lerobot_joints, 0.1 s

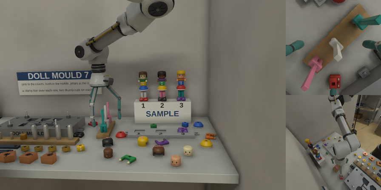R joints 50 63 -84 106 62 -67 -44, 465 -363 45, 0 0 -100, -3 100 0, 135, tips 0 -74 200, 64 37 200, -65 37 200. Torso joints 532. Base. Camera -541 -339 344, 96 -20 -20, -21 -98 -3
{"j1.pos": 49.7, "j2.pos": 63.1, "j3.pos": -84.4, "j4.pos": 106.2, "j5.pos": 62.2, "j6.pos": -66.8, "j7.pos": -43.6, "grip.pos": 77, "thumb_x.pos": 0.0, "thumb_y.pos": -73.9, "thumb_z.pos": 199.7, "index_x.pos": 63.8, "index_y.pos": 36.9, "index_z.pos": 200.0, "middle_x.pos": -64.7, "middle_y.pos": 36.8, "middle_z.pos": 199.6, "t1.pos": 531.9, "forward.pos": 0.0, "left.pos": 0.0, "turn_left.pos": 0.0}

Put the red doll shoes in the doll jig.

{"j1.pos": 51.5, "j2.pos": 63.3, "j3.pos": -83.3, "j4.pos": 107.6, "j5.pos": 63.7, "j6.pos": -69.4, "j7.pos": -43.5, "grip.pos": 77, "thumb_x.pos": 0.0, "thumb_y.pos": -74.1, "thumb_z.pos": 199.7, "index_x.pos": 64.0, "index_y.pos": 37.1, "index_z.pos": 200.0, "middle_x.pos": -64.4, "middle_y.pos": 36.7, "middle_z.pos": 199.6, "t1.pos": 531.9, "forward.pos": 0.0, "left.pos": 0.1, "turn_left.pos": 0.0}
